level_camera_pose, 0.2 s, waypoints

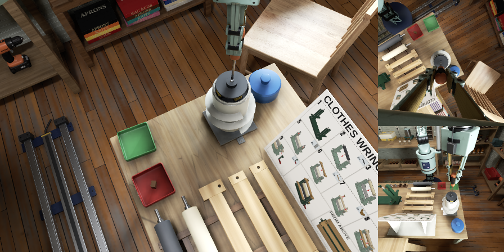R 54 597 477, 0 100 0, 19 0 98, 31. Camera 1034, -8 91 41, 100 8 0
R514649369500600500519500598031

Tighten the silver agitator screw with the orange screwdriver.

R514649369500600500484500599000
